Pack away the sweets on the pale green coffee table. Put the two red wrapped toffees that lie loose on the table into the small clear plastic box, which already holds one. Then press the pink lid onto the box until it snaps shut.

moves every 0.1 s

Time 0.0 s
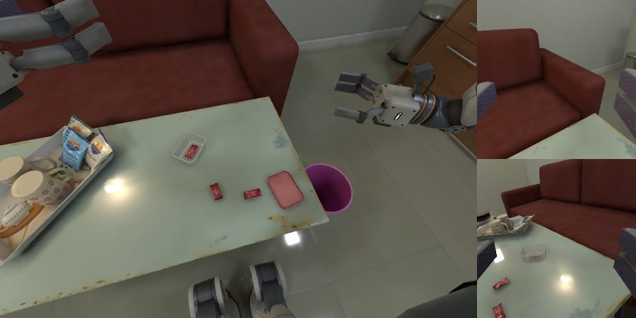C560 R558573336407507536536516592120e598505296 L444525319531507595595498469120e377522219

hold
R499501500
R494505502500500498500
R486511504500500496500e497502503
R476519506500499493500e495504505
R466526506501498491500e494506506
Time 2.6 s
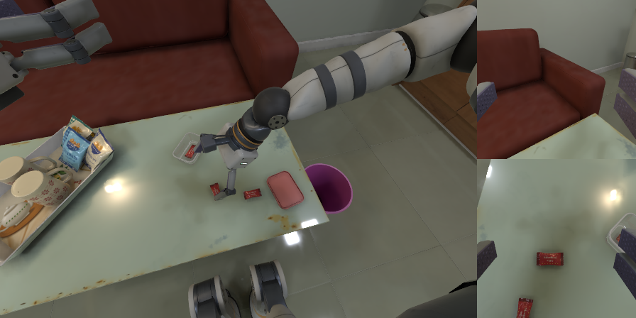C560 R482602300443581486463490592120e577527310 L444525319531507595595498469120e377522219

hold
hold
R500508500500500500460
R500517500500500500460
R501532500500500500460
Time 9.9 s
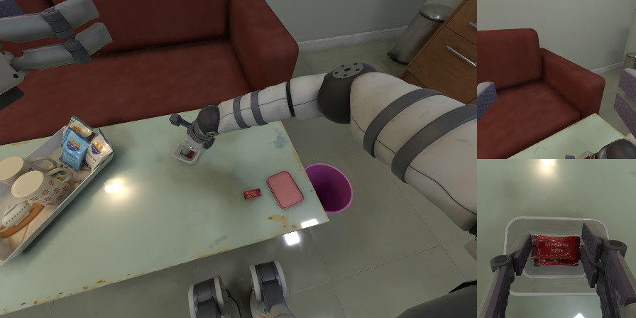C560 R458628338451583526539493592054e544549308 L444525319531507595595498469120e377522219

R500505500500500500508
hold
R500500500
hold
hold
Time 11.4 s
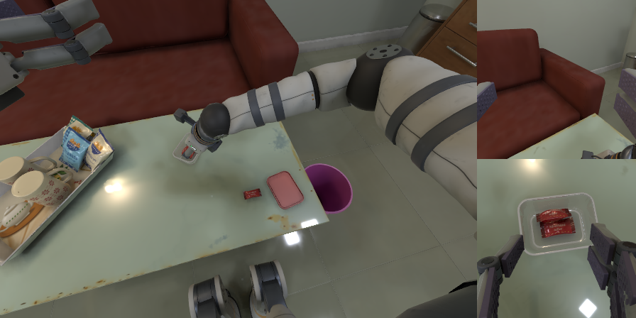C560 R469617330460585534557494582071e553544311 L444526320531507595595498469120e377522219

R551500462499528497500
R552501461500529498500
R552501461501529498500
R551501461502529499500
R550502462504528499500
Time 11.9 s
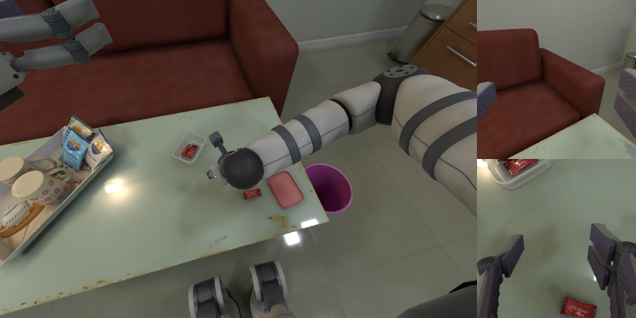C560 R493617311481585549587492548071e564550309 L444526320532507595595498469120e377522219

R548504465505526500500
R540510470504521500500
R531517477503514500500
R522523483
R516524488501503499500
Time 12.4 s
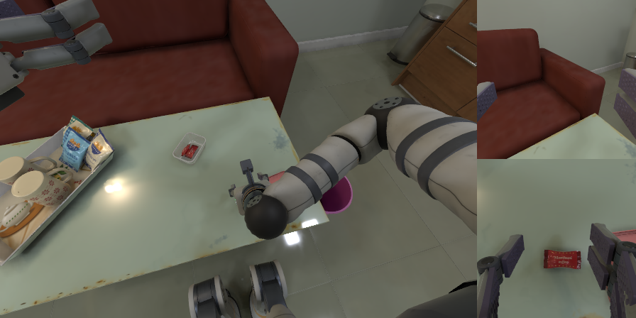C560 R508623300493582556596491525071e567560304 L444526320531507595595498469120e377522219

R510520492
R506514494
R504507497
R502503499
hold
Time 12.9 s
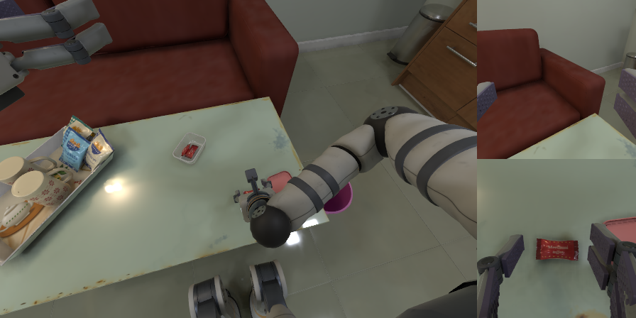C560 R511628298494582557597490524071e568563302 L444526320531507595595498469120e377522219

hold
hold
R500503500
R501507500500501500500
R502511500
R503513500500501500500
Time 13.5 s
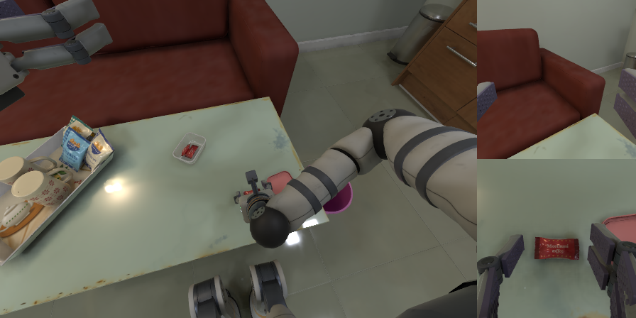C560 R511631298494582557597490523071e568564301 L444526320531507595595498469120e377522219

R502511501
R501509501
R500505500
R500503499
hold
R500501500500500500475
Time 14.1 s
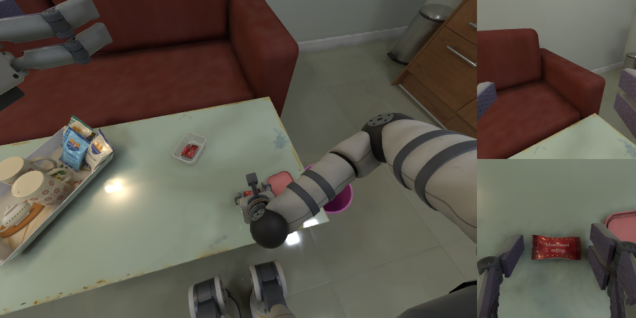C560 R511634298495582557597490523071e568566300 L444526320531507595595498469120e377522219

hold
hold
hold
hold
hold
hold
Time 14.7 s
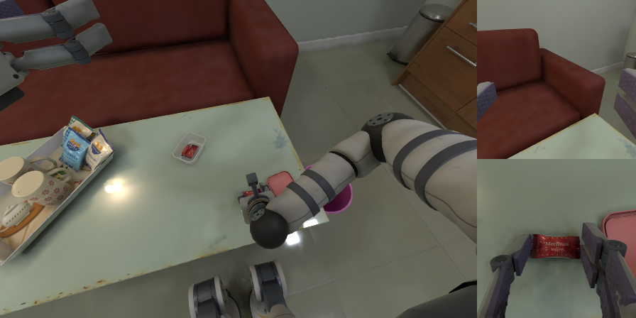C560 R512634298496582557597489523054e568566300 L444526320531507595595498469120e377522219

hold
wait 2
R499495501
R498486501
R496473504499498500500
R490466507498495499500
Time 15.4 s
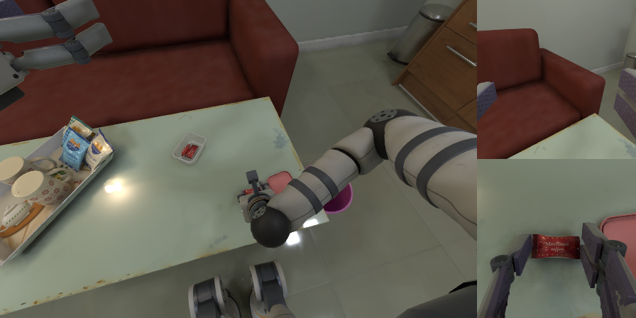C560 R511629298494582556597490524054e569563301 L444526319531507595595498469120e377522219

R478470517497489499500
R466479526496483498500
R455489535495477498500
R449493538495473499500
R446496541496471501500
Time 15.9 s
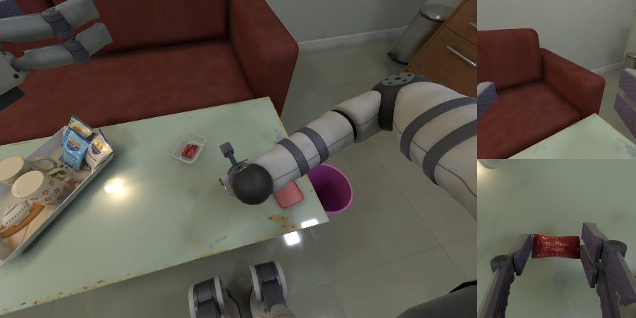C560 R495620310483586548586489550054e565551308 L444526320531507595595498469120e377522219

R445496541497471502500
R446496541498471503500
R446495540500471504500
R450496538501472505500
R455498534502475505500
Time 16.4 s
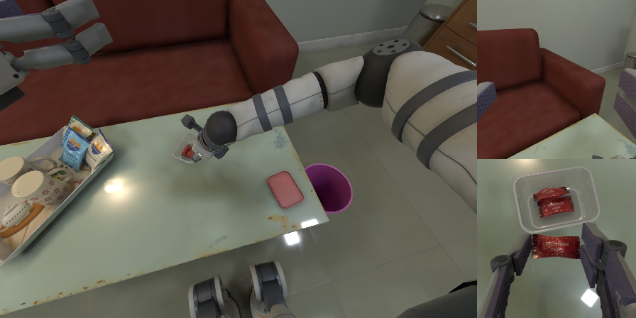C560 R470619329462587532554494584054e554542311 L444526320531507595595498469120e377522219

R467499526502482504500
R479500516502489503500
R491501508
hold
hold
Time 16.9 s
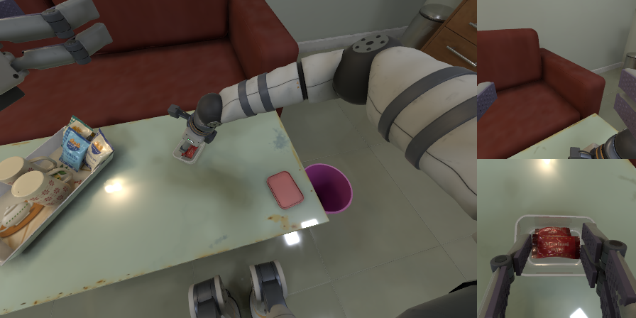C560 R460619337453585526539494592054e547541311 L444526320531507595595498469120e377522219

hold
R500504500
R500508500
R500514500
R500517500
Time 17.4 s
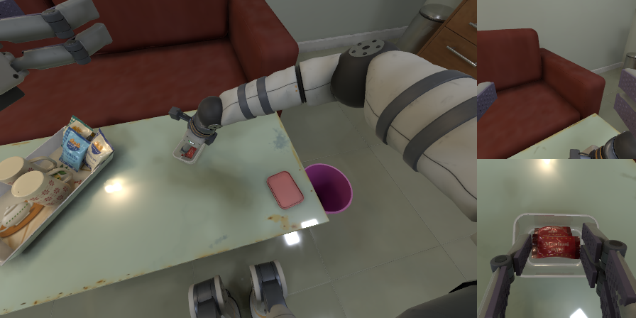C560 R460621337453585526539494592054e547542311 L444526320531507595595498469120e377522219

R501517500
R500512500501500500510
R500507500501500500508
R500503500500500500500
hold
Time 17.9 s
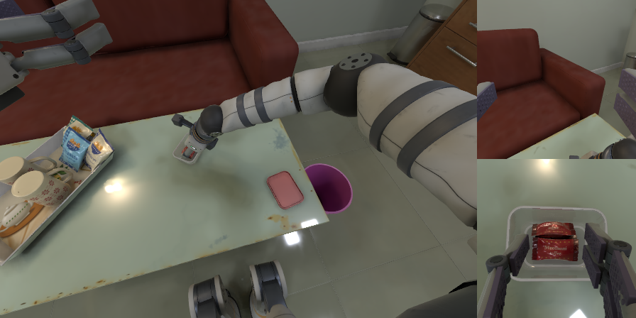C560 R461627337453584526539493592064e545546310 L444526320531507595595498469120e377522219

hold
hold
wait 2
R500495500
R501489499
R504480498500501500500e510491504
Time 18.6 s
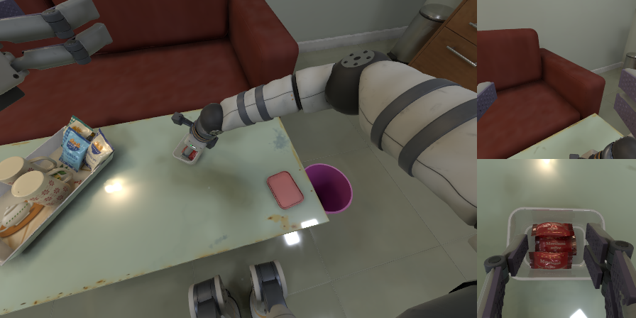C560 R461625337453584526539493592062e546544310 L444526320531507595595498469120e377522219

R510476496500503499540
R524479492499508499500
R538487486498512498500
R550494481498516498500
R555498479498518498500
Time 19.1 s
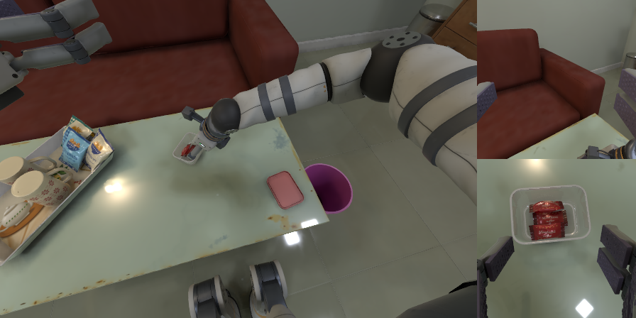C560 R474617332459586531552494585101e559540312 L444525319532507595595498469120e377522219

R557501478498519499500
R559501478499519499500
R560501478499519499500
R560501478500519499500
R559502478500519499500
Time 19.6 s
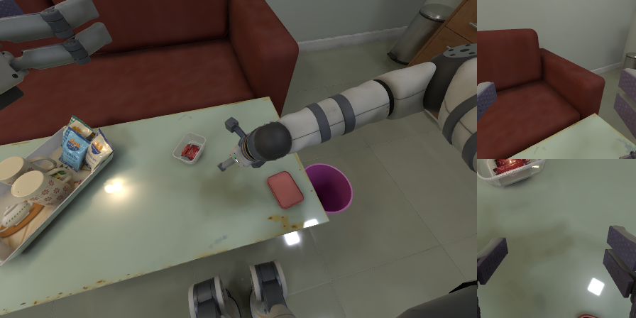C560 R501616321470586541575494566102e580542307 L444525319532507595595498469120e377522219

R558502478501519500500
R557503479501519500500
R553505480502517500500
R544511483501513500500
R534516487501509500500
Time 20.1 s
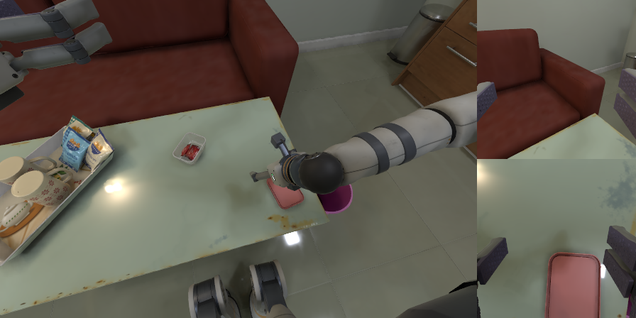C560 R526618312482585550590494543102e598545297 L444525319532507595595498469120e377522219

R524522491
R518523493
R511520496
R507513497500500500500
R504507499
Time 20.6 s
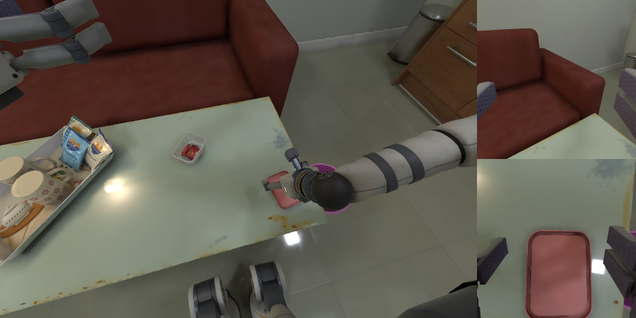C560 R534627309484585551592494539102e602548292 L444525319531507595595498469120e377522219

hold
hold
hold
R501503500e501504497
R502508500
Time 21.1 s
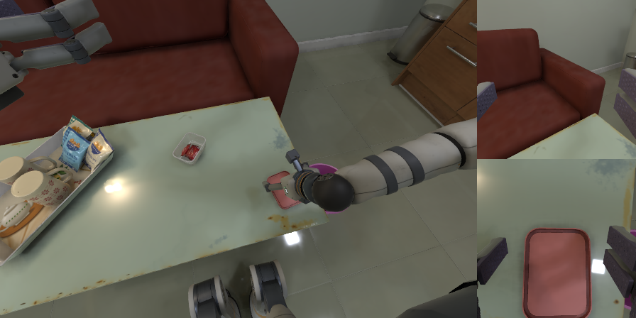C560 R534628309484585551592494539102e603549292 L444525319531507595595498469120e377522219

R502513500
R502516500
R501514500
R501511500
R500506500
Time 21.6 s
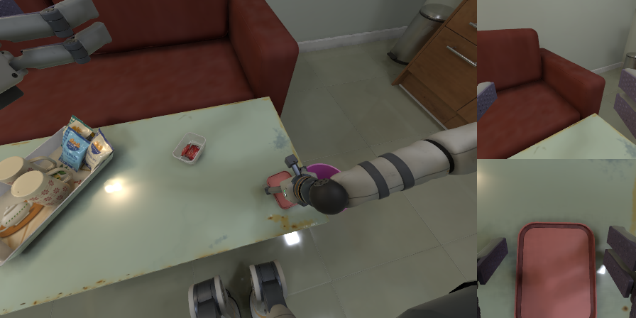C560 R535634309484585551592494539102e602552291 L444525319531507595595498469120e377522219

R500503500
hold
hold
R500500500500500500475
hold
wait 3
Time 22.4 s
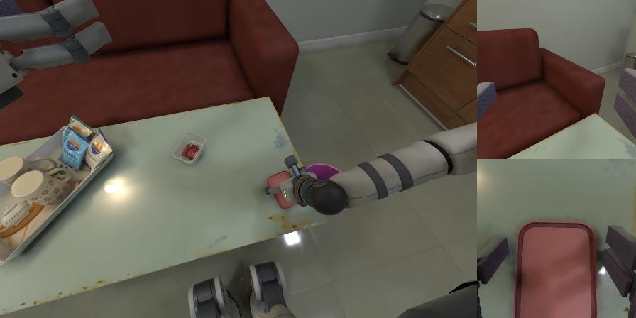C560 R535635309484585551592494539094e602552291 L444525319531507595595498469120e377522219

hold
hold
hold
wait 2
R499496500 L501506502497501496483
R499488500 L502514505493503491500
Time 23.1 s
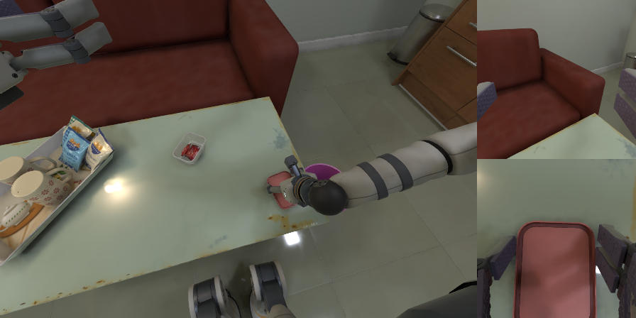C560 R535634309484585551592493539086e602552291 L444526320532507595595497468120e377522219

R499475502500500501500 L504526509486506482500
R496466504500502503500 L506535512481508476500
R488463509500506510500 L508543515476509471500
R480466515499510517500 L509546516474509469500
R471471522498515526500 L509548516472508468500
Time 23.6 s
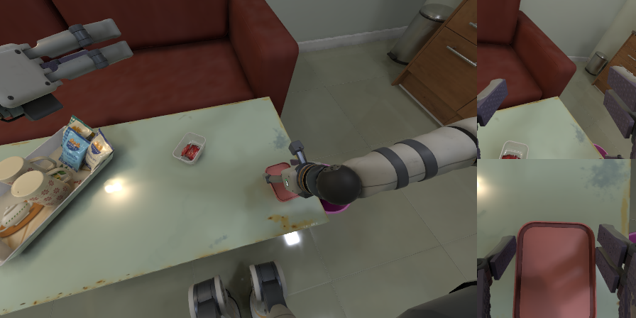C560 R531620311478583552594504533086e605546290 L447542326548520585580451466103e377524224

R465474526497517531500 L509548516471508469500
R461476528495518535500 L509548516470507470500
R460476528494517535500 L507545516470507471500
R461476528492516536500 L507546516469506473500
R462476528491515536500 L506546516468507474500
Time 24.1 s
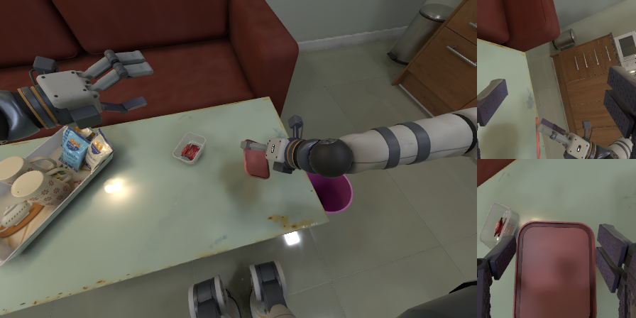C560 R514608324453569555584554504086e605546291 L451564333570527566541409493103e383518242

R462476528489514536500e498507500 L508546516467507474500e531503555
R461476528488513536500e490518501 L509545515467507475500
R461476528487512535500e487523500 L514538512472505479500
R461477527486510535500e485532497 L519532508477504485500
R462475527486509535500e482537493 L525517504486502491500
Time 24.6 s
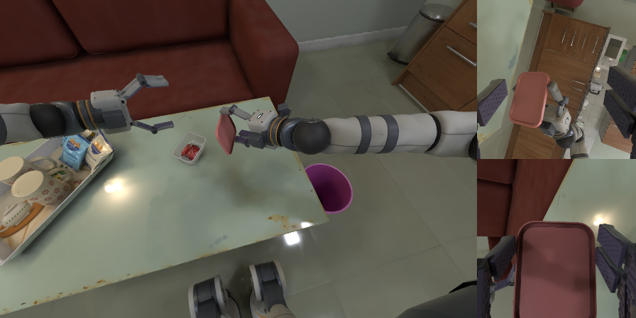C560 R495597338431546555539589475086e599555291 L457583339586524544508407536103e397524264

R466479524486507532500e479542489 L528510500493501496500
R474483519488505525500e480537489 L525503499
R483488514492504518500 L518500499
R491494507496502510500 L509500499
R497499503
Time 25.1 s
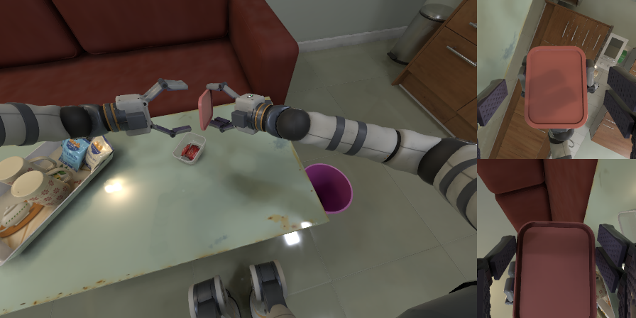C560 R484590346421528554503591458086e591568288 L467586339588524542505409542103e401526268

hold
hold
hold
L504500500
L508500499
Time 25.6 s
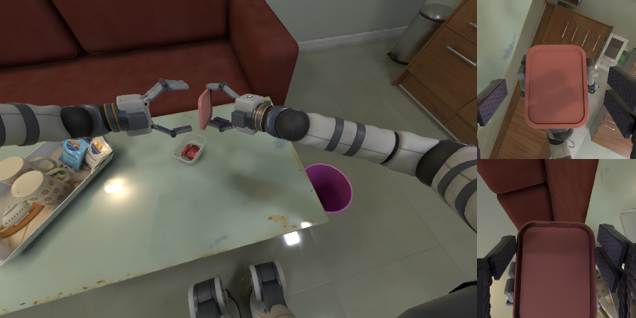C560 R484590346421527554502591458086e591569288 L467586339587524542505409542103e401526268

L514500498
L517500498
L520500498
L521500498
L518500498
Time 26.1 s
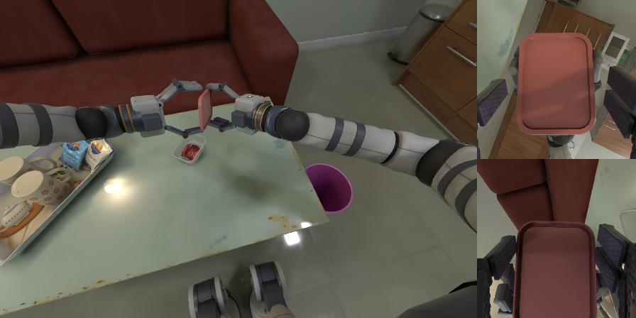C560 R484590346421527554502591458086e591569288 L476586338587524542505409542103e402527269

L513500499
L507500499
hold
hold
L500499500500500500471
hold
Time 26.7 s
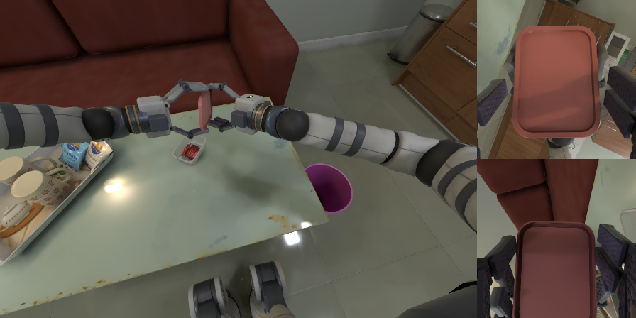C560 R484590346421527554502591458086e591569288 L478586338587524542505409542103e403527270

hold
hold
hold
hold
hold
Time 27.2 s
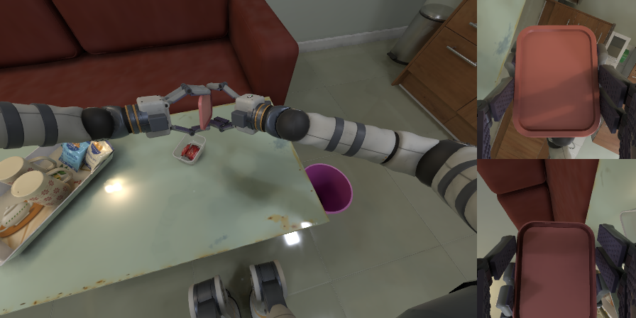C560 R484590346421527555502591458086e591569288 L478586338587524542505410542086e403527270

hold
hold
L500500501
hold
hold
hold
R500500499500500500517
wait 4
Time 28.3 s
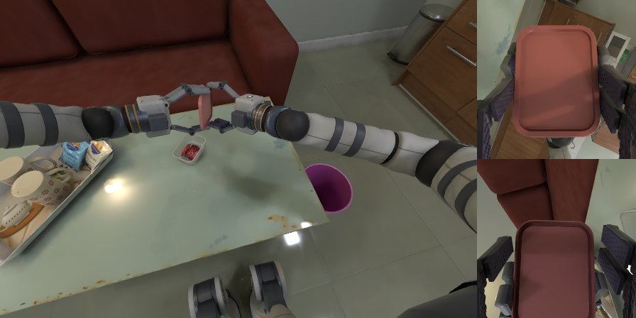C560 R484590346421527555502591458101e591569288 L478586338587524542505409542086e403527270

hold
hold
hold
R503499498 L499501501
R508497494e507502492 L496501502
R518494488e517500486 L492503505500500501500
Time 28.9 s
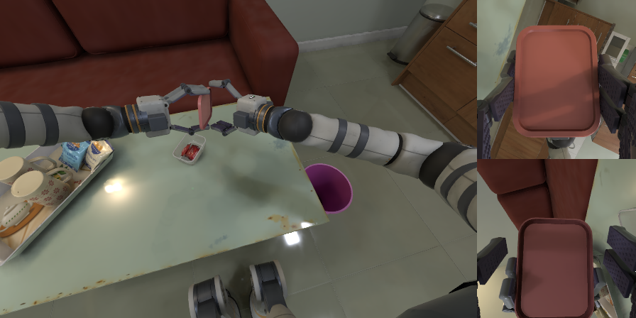C560 R486589345421528555502591458103e592569287 L478586339588524542505409542086e403527270

R529490481 L487506508501500502500
R540488479 L486510509505500507500
R548488482 L488513507510501515500
R553490489 L491517503515502524500
R556492496 L494520499518504532500
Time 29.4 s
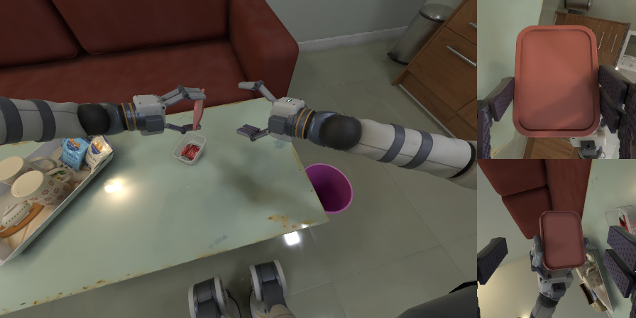C560 R507584337421528555503591458103e610561276 L472592341582537545526408528086e404526270

R550494500 L496522496519507536500
R538495502 L497522495520509538500
R523497502 L498523495518511538500
R511499501 L497522496517512538500
L497522496515514538500
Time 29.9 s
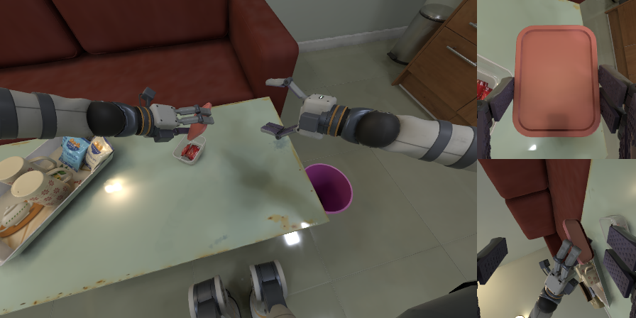C560 R520583337421528555502591458103e619549269 L471603339558565549577437494086e405521271

L497522495514515539500
L497522495511516538500
L497520496509516537500
L497517497507514532500
L498512497504510524500
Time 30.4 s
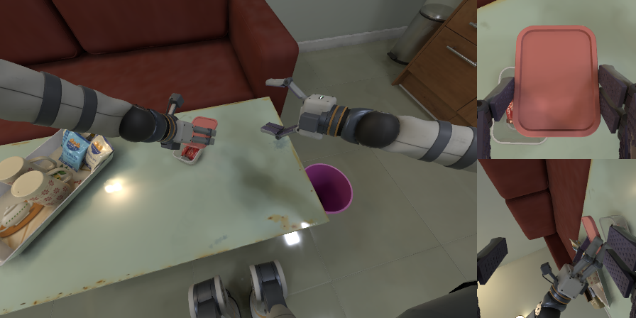C560 R520583337421527555502591458103e619550268 L469612338527581551593491465086e421513279

L499508498502506514500
L500503499500503507500
hold
hold
hold
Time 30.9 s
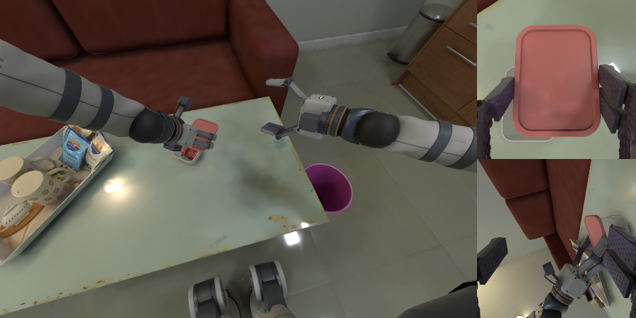C560 R520583337421527555502591458103e619550268 L469613337521583551592500461086e428510281

L492504498
L483508496
L473515494
L470520494500499500500
L477523496500499500500
